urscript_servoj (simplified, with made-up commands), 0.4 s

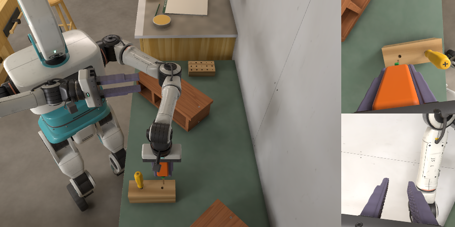R joints 134 30 -104 128 11 -30 -151, 400 141 518, 48 88 0, 0 0 -100, 40. L joints 93 17 -82 65 -91 99 9, 566 110 196, 0 0 -100, -62 -78 0, 42. Torso joints 364. Base. Camera 984 -171 1180, -49 38 -78, 62 79 -1
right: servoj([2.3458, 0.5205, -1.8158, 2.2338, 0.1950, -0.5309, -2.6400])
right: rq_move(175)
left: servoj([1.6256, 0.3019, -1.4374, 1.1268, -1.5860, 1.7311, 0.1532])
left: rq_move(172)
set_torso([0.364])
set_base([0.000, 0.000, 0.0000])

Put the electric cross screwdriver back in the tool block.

right: servoj([2.3431, 0.5214, -1.8151, 2.2343, 0.1920, -0.5303, -2.6400])
left: servoj([1.6275, 0.2969, -1.4374, 1.1176, -1.5921, 1.7202, 0.1527])
left: rq_move(192)
set_base([0.000, 0.000, 0.0003])
